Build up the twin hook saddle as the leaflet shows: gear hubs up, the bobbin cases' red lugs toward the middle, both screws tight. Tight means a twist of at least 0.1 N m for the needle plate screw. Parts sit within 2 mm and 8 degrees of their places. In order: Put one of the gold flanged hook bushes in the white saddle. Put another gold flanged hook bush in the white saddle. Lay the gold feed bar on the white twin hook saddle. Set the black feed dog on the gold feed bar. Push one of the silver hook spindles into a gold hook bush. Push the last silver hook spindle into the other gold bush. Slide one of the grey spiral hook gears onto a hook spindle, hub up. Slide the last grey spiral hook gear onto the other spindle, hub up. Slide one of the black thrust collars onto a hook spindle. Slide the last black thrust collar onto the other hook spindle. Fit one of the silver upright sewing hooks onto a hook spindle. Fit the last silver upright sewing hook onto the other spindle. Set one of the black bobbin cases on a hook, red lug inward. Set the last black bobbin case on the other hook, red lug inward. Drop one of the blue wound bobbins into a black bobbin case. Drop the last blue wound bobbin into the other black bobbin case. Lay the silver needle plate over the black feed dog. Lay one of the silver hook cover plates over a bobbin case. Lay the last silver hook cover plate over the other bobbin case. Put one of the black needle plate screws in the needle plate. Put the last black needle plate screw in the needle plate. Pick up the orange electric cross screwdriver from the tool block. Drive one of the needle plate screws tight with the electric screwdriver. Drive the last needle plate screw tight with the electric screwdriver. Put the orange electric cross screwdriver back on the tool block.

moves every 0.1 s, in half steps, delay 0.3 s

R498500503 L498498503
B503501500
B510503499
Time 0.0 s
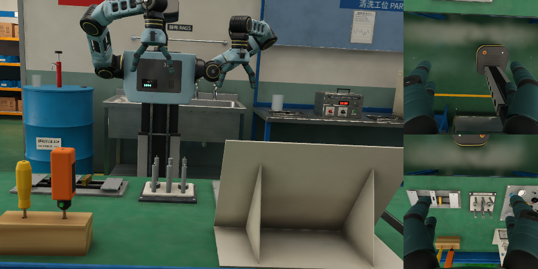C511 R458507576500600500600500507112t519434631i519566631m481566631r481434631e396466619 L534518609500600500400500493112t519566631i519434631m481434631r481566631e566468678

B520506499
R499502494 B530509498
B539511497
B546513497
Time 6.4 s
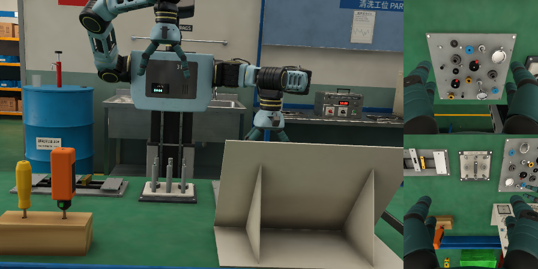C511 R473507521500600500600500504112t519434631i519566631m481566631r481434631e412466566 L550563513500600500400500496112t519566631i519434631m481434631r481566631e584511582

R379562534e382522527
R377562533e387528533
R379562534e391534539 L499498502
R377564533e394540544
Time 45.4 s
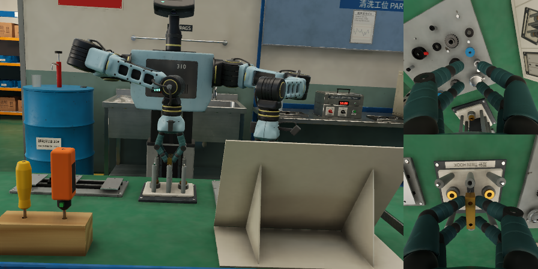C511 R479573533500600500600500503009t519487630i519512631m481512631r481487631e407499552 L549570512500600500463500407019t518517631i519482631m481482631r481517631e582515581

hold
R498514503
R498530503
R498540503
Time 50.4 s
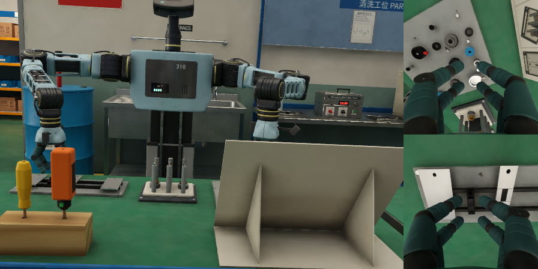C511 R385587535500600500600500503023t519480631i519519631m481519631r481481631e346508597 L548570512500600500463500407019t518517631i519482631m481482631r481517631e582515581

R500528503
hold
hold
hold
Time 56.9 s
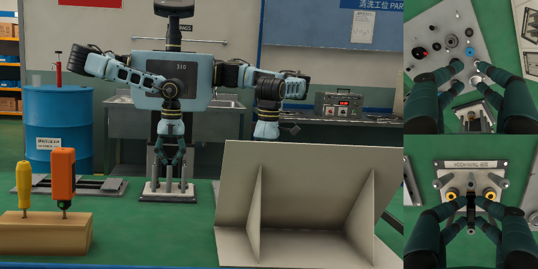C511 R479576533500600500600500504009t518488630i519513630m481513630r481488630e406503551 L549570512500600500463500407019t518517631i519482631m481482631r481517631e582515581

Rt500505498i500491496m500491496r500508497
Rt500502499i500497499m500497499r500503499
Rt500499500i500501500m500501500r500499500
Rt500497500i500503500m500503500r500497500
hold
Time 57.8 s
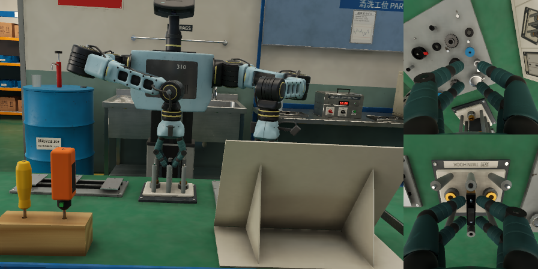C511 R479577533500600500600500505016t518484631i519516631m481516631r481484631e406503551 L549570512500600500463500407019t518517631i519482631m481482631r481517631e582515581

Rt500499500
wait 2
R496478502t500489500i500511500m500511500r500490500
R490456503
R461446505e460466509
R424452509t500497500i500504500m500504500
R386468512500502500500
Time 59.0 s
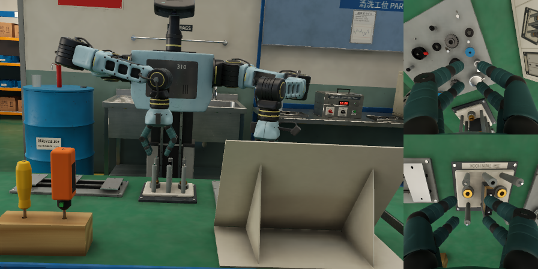C511 R466568534501600500600499504039t518472631i519527631m481527631r481473631e396498554 L549570512500600500463500407019t518517631i519482631m481482631r481517631e582515581

R341506517e378506590 L498500503
R341506517 L488510503
R341506517 L473522502
R347506517 L457536499
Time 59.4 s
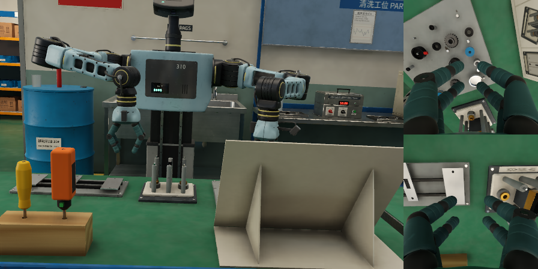C511 R441568536501600499600499504039t518472631i519527631m481527631r481473631e373498563 L549570512500600500463500407019t518517631i519482631m481482631r481517631e582515581

R358506515 L448544498
R382506514 L450546499
R410504511 L460540499
R445502508 L476526501
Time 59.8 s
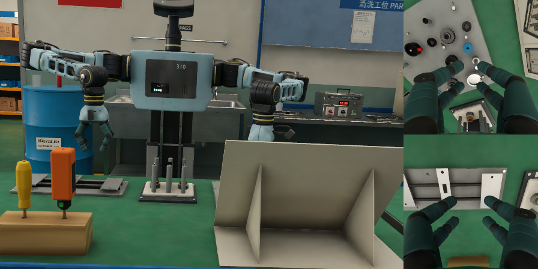C511 R412569538501600500600499504039t518472631i519527631m481527631r481473631e352502586 L543575511500600500463500407019t518517631i519482631m481482631r481517631e580517578

hold
R492500504
hold
hold
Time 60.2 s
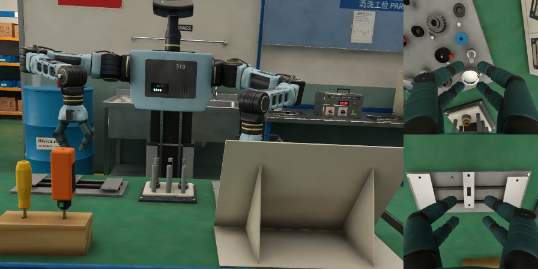C511 R401570539501600500600499504039t518472631i519527631m481527631r481473631e348505594 L537580511500600500463500407019t518517631i519482631m481482631r481517631e577519576

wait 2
L500518503500498500500
L502534501
L502544501
L500540503
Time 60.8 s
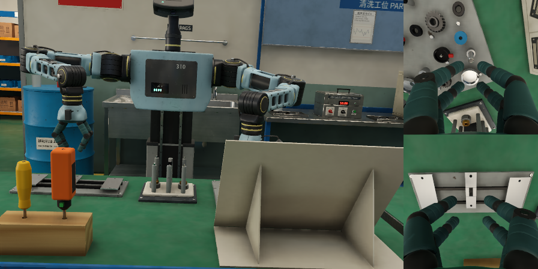C511 R400570540500600500600500504039t518472631i519527631m481527631r481473631e348505594 L537580511500600500463500407019t518517631i519482631m481482631r481517631e577520576

L500526503
hold
hold
hold
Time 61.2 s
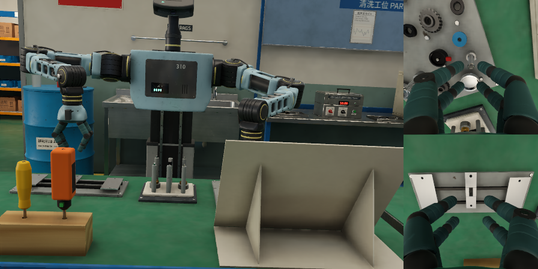C511 R401570539500600500600500504039t519472631i519527631m481527631r481473631e348505594 L538587511500600500464500407019t518517631i519482631m481482631r481517631e577522576

hold
Lt500496500i500505500m500505500r500495500
hold
Lt500495500i500505500m500505500r500495500
Lt500495500i500505500m500505500r500495500
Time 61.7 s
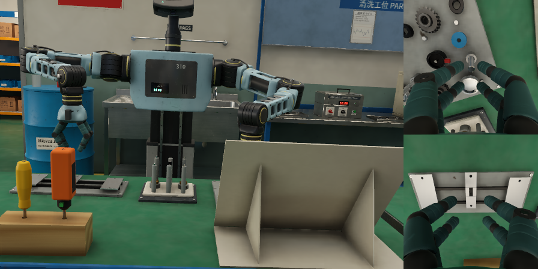C511 R400570540500600500600500504039t519472631i519527631m481527631r481473631e348505594 L538588511500600500464500407019t518517631i519482631m481482631r481517631e577522576

Lt500495500i500505500m500505500r500495500
Lt500499500i500503500m500505500r500495500
Lt500501500i500500499m500505500r500495500
Li500500499m500505500r500495500
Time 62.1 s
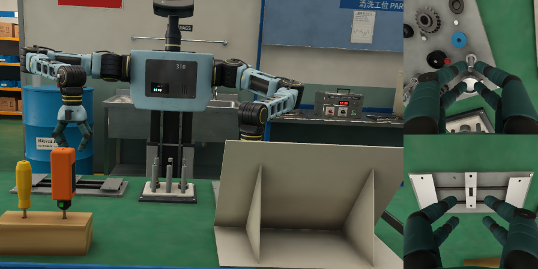C511 R400570540500600500600500504039t518472631i519527631m481527631r481473631e348505594 L538588511500600500464500407009t518512631i519487631m481487631r481512631e577522576

Lt500496499i500505499m500502499r500498499
Lt500493498i500510497m500506497r500494497
Lt500492497i500512495m500508495r500492495
Li500512495
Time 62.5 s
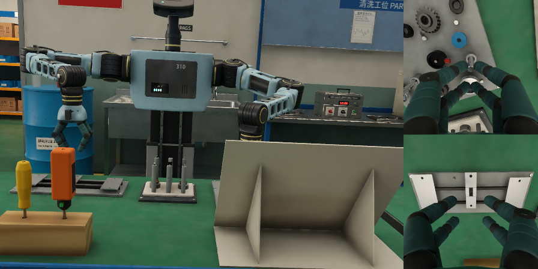C511 R400570540500600500600500504039t518472631i519527631m481527631r481473631e348505594 L538588511500600500464500407009t518512631i519488631m481493631r481507632e577522576

L500496503t500493497m500508496r500492496
L500490503
L499478502
L500466500
L500456500
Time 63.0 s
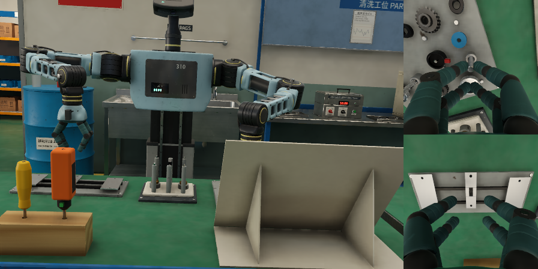C511 R401570539500600500600500504039t518472631i519527631m481527631r481473631e348505594 L538588511500600500464500407005t518511631i519489631m481494630r481506630e577522576

L502450501
L500456503
hold
hold
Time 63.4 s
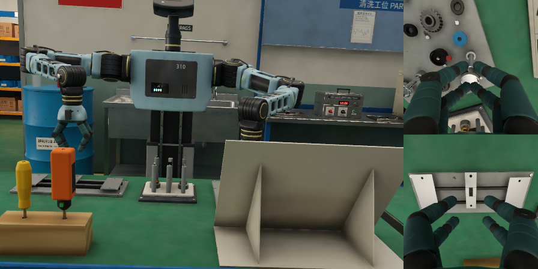C511 R401570540500600500600500504039t518472631i519527631m481527631r481473631e348505594 L537583511500600500464500407005t518511631i519489631m481494630r481506630e577521576

hold
hold
L481484508
L456470517
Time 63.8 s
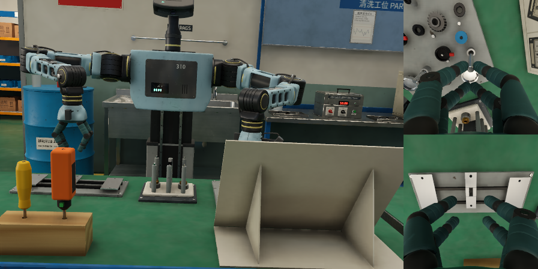C511 R400570540500600500600500504039t518472631i519527631m481527631r481473631e348505594 L537578511500600500464500407005t518511631i519489631m481494630r481506630e578519576

L423448526500502500500
L399434535e472474471
L379420540e458468459
L370418545500502500500e451468456
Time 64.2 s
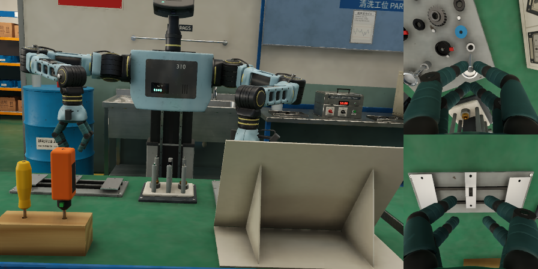C511 R401570539500600500600500504039t518472631i519527631m481527631r481473631e348505594 L532574513500600500464500407005t518511631i519489631m481494630r481506630e577518575

Re502494497 L360430548e433480450
L354446550e420486447
L347466552502502501500e411488448
L344482553502504501500e402492450
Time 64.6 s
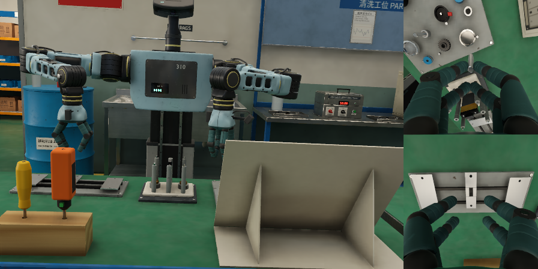C511 R400570540500600500600500504039t519472631i519527631m481527631r481473631e348505594 L514563518500600499463500407005t518511631i519489631m481494630r481506630e572514571

L343492554
L347496552
L365504549
L389516540500502503500
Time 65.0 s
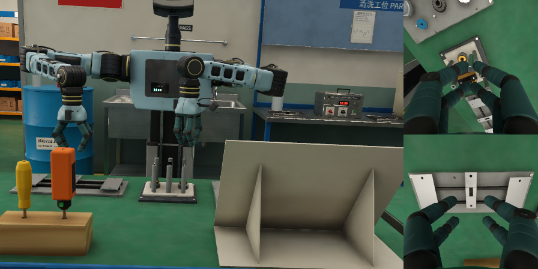C511 R400570539500600500600500504039t518472631i519527631m481527631r481473631e348504594 L489557526500600500462500408005t518511631i519489631m481494630r481506630e558512562

L428538527
L463558514
L488574506499500502500
L500578503
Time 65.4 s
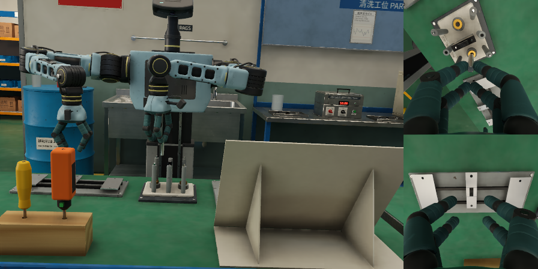C511 R400570540500600500600500504039t518472631i519527631m481527631r481473631e348505594 L465560534501600500461501408005t518511631i519489631m481494630r481506630e538512556

L502578504
L502568504
L502548504
hold
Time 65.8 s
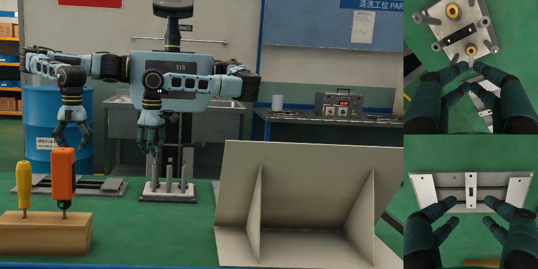C511 R400570539500600500600500504039t518472631i519527631m481527631r481473631e348505594 L463571534500600500461500408005t518511631i519489631m481494630r481506630e537516556

hold
hold
hold
L502498501
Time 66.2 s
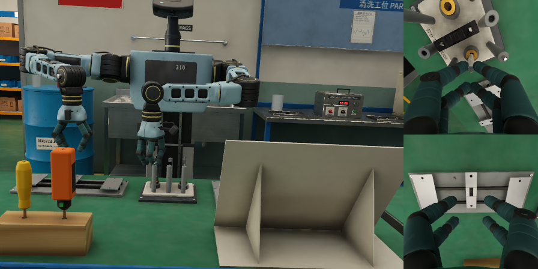C511 R400570539500600500600500504039t518472631i519527631m481527631r481473631e348505594 L463578534500600500461500408005t518511631i519489631m481494630r481506630e537521557

hold
hold
L504498501
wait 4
L500502503
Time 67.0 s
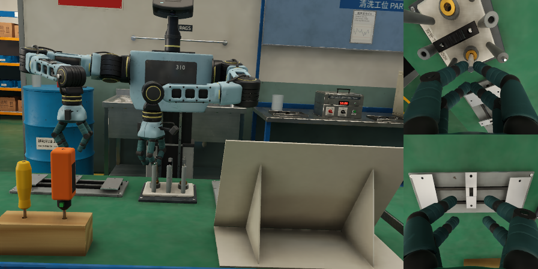C511 R400570540500600500600500504039t518472631i519527631m481527631r481473631e348505594 L464578534500600500461500408005t518511631i519489631m481494630r481506630e537521557

L499506502
L499510502
L500512503
hold
hold
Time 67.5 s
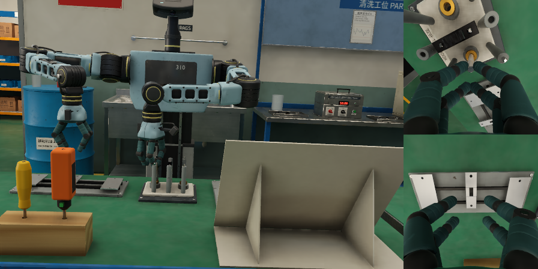C511 R400570540500600500600500504039t518472631i519527631m481527631r481473631e348505594 L463579534500600500461500408005t518511631i519489631m481494630r481506630e537521557

hold
hold
hold
hold
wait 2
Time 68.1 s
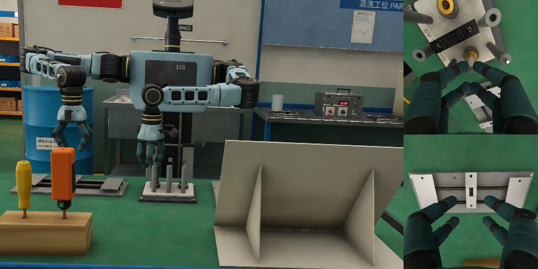C511 R400570539500600500600500504039t518472631i519527631m481527631r481473631e348505594 L463580534500600500461500408005t518511631i519489631m481494630r481506630e537522557

L503510502t500494498i500513495
L503520502
L503524502
L502520504
L500512503
hold
L502502501
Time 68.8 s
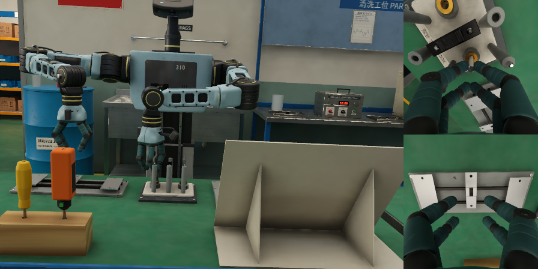C511 R400570540500600500600500504039t518472631i519527631m481527631r481473631e348505594 L463583534500600500461500408005t518511631i519490631m481494630r481506630e536523557

hold
hold
hold
Lt500496499i500506498m500504499r500496499
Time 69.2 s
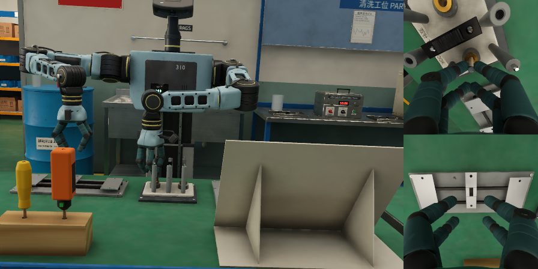C511 R400570540500600500600500504039t518472631i519527631m481527631r481473631e348505594 L463585534500600500461500408005t518511631i519490631m481494630r481506630e536523557

Lt500500501i500499500m500499500r500499500
Lt500502500i500498500m500498500r500502500
Lt500504500i500496500m500496500r500504500
Lt500505499i500496499m500496499r500505499
Lm500495500r500505500
Lt500501499m500496500r500505500
Li500499500m500496501r500504501
Lt500499500r500503501
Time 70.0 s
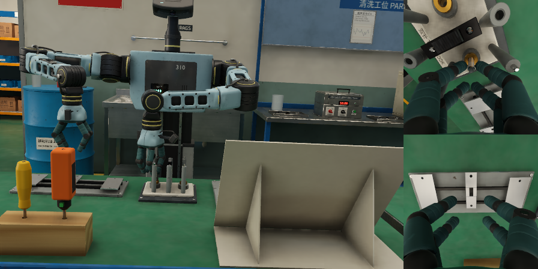C511 R400570539500600500600500504039t518472631i519527631m481527631r481473631e348505594 L463585534500600500461500408013t518515632i519486631m481490630r481509630e536523557

hold
Lr500502500
hold
Lm500499500r500501500
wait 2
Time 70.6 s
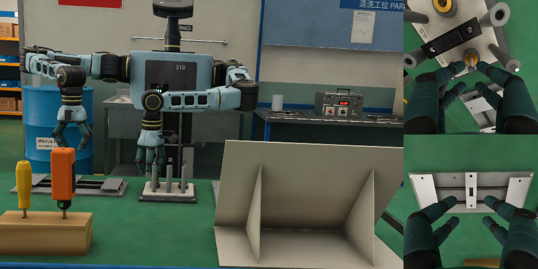C511 R400570540500600500600500504039t518472631i519527631m481527631r481473631e348505594 L463585534500600500461500408016t518516631i519484631m481485631r481515631e536523557

L503476502t500502500i500498500m500498500r500502500
L503450502m500498500
L506424502
L513412506500504500500
L547424509500518500500
L584446513501534498500
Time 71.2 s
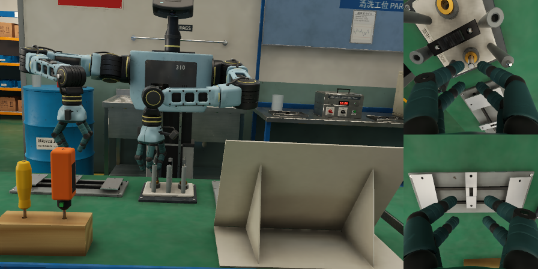C511 R400570539500600500600500504039t518472631i519527631m481527631r481473631e348505594 L463580534500600500461500408019t518517631i519483631m481483631r481517631e537522557

L622470517501550498500
L644486522501558498500
L655496526501564498500
L658502525503564500500
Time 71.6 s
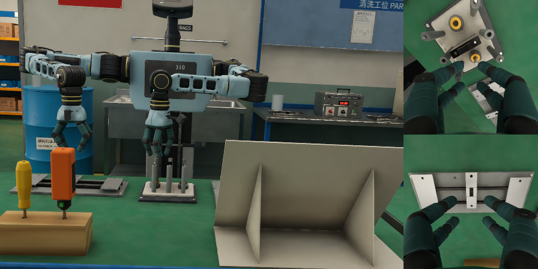C511 R400570540500600500600500504039t518472631i519527631m481527631r481473631e348505594 L474568536500600499447499415020t518518631i519482631m481483631r481517631e548516558

L655514526503564500500
L654526525501564498500
L654536525501564498500
L653542526501562498500
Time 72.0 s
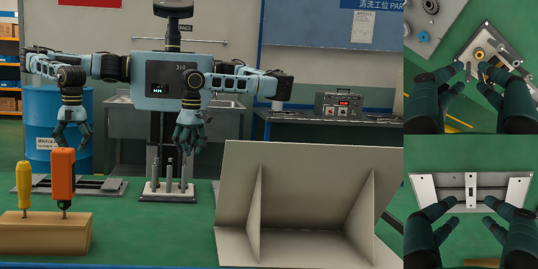C511 R400570540500600500600500504039t518472631i519527631m481527631r481473631e348505594 L499568539499600499421499439020t518518631i519482631m481483631r481517631e570516569

L647544524501558498500
L635542523501554498500
L610536518501546498500
L583528514500536497500
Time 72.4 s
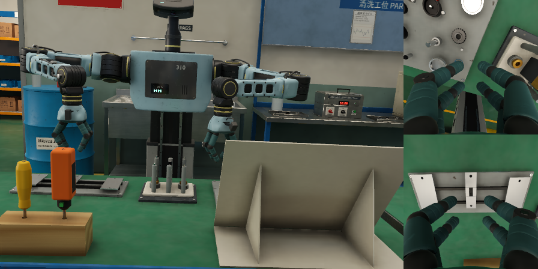C511 R401570540500600500600500504039t518472631i519527631m481527631r481473631e348505594 L524575543499600500405499470020t518518631i519482631m481483631r481517631e587516587

L551516510
hold
L508502503
hold
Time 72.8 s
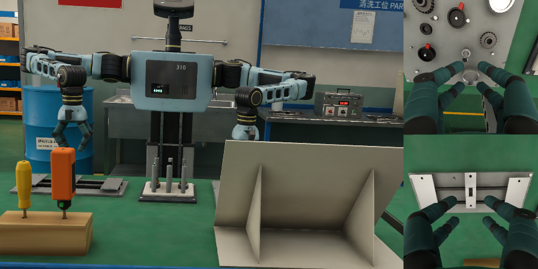C511 R401570540500600500600500504039t518472631i519527631m481527631r481473631e348505594 L539579545499600500400499491020t518518631i519482631m481483631r481517631e593516598

L499500502500500500500
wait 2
L499518502
L497534500e496504492
L497544500e496508492
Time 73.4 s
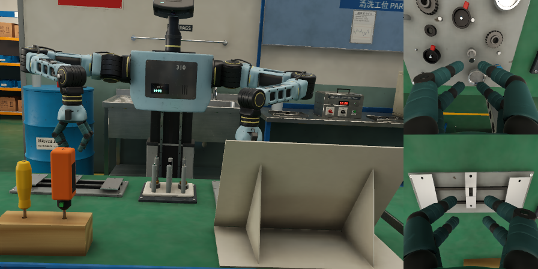C511 R401570540500600500600500504039t518472631i519527631m481527631r481473631e348505594 L541580545500600500400500493020t518518631i519482631m481483631r481517631e593516600

L499540502e495506491
L500526503
hold
hold
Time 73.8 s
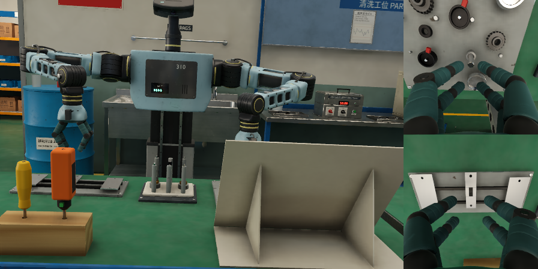C511 R401570539500600500600500504039t519472631i519527631m481527631r481473631e348505594 L540585545500600500400500493020t518518631i519482631m481483631r481517631e593516599

hold
hold
hold
L500500500
L497500500
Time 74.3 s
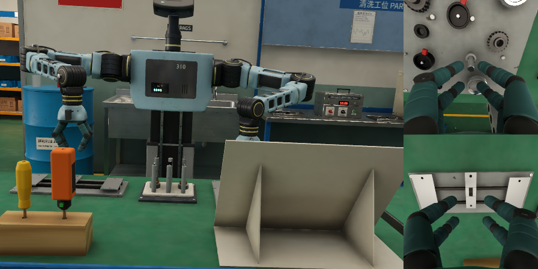C511 R401570540500600500600500504039t518472631i519527631m481527631r481473631e348504594 L540588545500600500400500493020t518518631i519482631m481483631r481517631e593517599

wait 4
L503498502
hold
hold
hold
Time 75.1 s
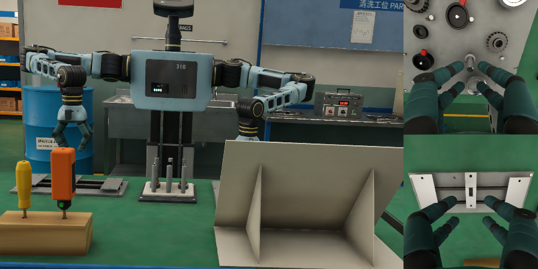C511 R401570540500600500600500504039t518472631i519527631m481527631r481473631e348504594 L540588545500600500400500493020t518518631i519482631m481483631r481517631e593517598

L500500503
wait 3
Lt500495500i500505500m500505500r500495500
hold
Lt500495500i500505500
Lt500495500i500505500m500505500r500495500
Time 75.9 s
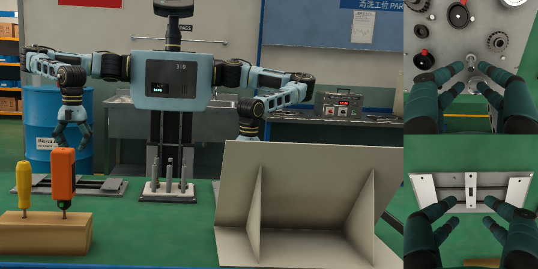C511 R401570540500600500600500504039t518472631i519527631m481527631r481473631e348504594 L540588545500600500400500493020t518518631i519482631m481483631r481517631e593517599

Lt500495500i500505500m500505500r500495500
Lt500497500i500505500m500505500r500495500
Lt500500499i500500499m500505500r500495500
Li500500499m500505500r500495500
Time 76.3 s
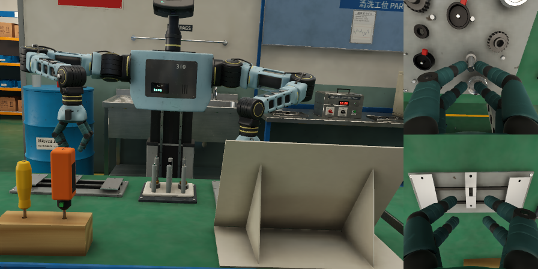C511 R401570540500600500600500504039t518472631i519527631m481527631r481473631e348504594 L540588545500600500400500493009t518512631i519487631m481488631r481512631e593517599

Lt500496499i500505498m500502499r500498499
Lt500492498i500511497m500506497r500494497
Lt500491497i500513495m500508495r500492495
L500492503
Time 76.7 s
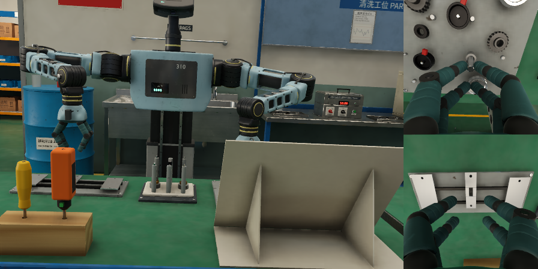C511 R401570540500600500600500504039t518472631i519527631m481527631r481473631e348504594 L540588545500600500400500493008t518512631i519487631m481493631r481507631e593517599

L500484503
L499472502i500512495
L499462502
L499452502
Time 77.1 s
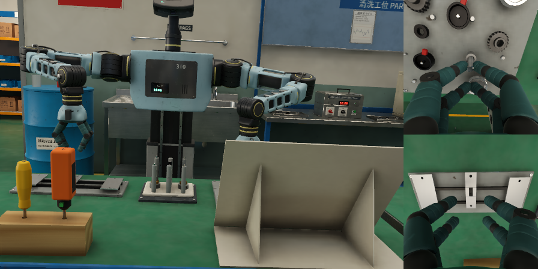C511 R401570540500600500600500504039t518472631i519527631m481527631r481473631e348504594 L540587545500600500400500493005t518510631i519489631m481494630r481506630e593517599

L500452503
L500464503
L502480501
hold
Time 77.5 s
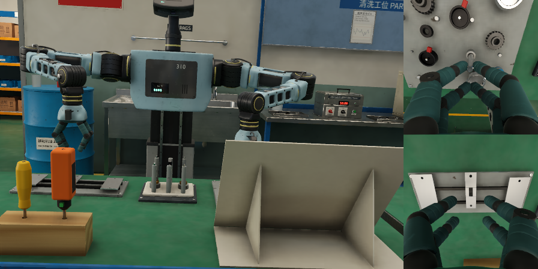C511 R401570540500600500600500504039t518472631i519527631m481527631r481473631e348504594 L540581545500600500400500493005t518510631i519489631m481494630r481506630e593515600

hold
hold
L478486498500516500500
L454474494500532500500
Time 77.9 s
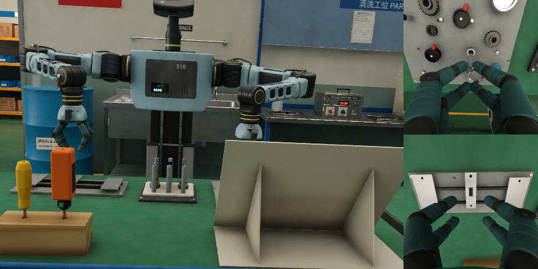C511 R401570540500600500600500504039t518472631i519527631m481527631r481473631e348504594 L540578545500600500400500493005t518510631i519489631m481494630r481506630e593514600

L420454485500556500500
L394440480500574500500
L373428476500588500500e433488394
Re501500498 L365424475500594500500e423476391
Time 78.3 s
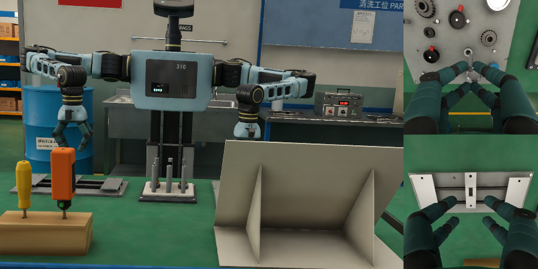C511 R401570540500600500600500504039t518472631i519527631m481527631r481473631e348504594 L536576545500600500400500504005t518510631i519489631m481494630r481506630e591514595

L363428476500596500500e412476395
L368440477499592502500e405476404
L380464481500584503500e407486421
L398494483500574503500e416498439
